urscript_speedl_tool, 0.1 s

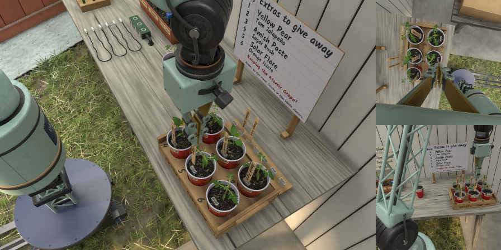R 21 587 401, -1 100 0, -86 -1 -51, 0. Base. Camera 1672, 0 80 59, 100 -1 0

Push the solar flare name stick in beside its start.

speedl(in_tool([0.002, 0.000, 0.050, 0.00, 0.00, 0.00]), a=5)
rq_move(255)
set_base([0.000, 0.000, 0.00])
